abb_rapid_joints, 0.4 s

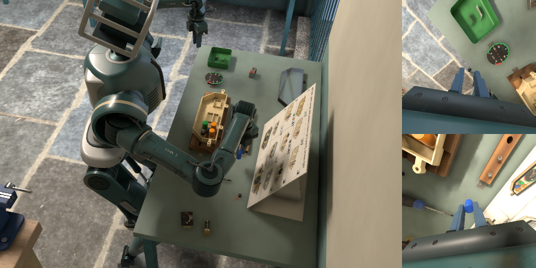R joints 80 33 -84 104 -98 93 130, 439 -109 75, 0 0 -100, 87 50 0, 20. L joints 119 107 -105 126 -89 105 -133, 269 449 150, 1 0 -100, 46 -89 1, 22. Torso joints 383. Base. Camera 283 -1110 1256, 1 68 -74, 100 2 3
T_ROB_R: MoveAbsJ [79.8,33.4,-83.8,103.7,-98.3,92.5,129.9], vmax, fine, tool0;
T_ROB_R: g_MoveTo 19.9;
T_ROB_L: MoveAbsJ [119.5,107.1,-105.2,126.1,-89.3,104.9,-132.5], vmax, fine, tool0;
T_ROB_L: g_MoveTo 22.4;
Set_torso [383.0];
Set_base [0.0,0.0,0.0];

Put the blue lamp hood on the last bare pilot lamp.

T_ROB_R: MoveAbsJ [84.2,30.9,-82.2,109.1,-93.1,96.3,108.7], vmax, fine, tool0;
T_ROB_R: g_MoveTo 15.2;
T_ROB_L: MoveAbsJ [119.4,107.2,-105.4,126.2,-89.4,104.7,-132.6], vmax, fine, tool0;
Set_torso [384.5];
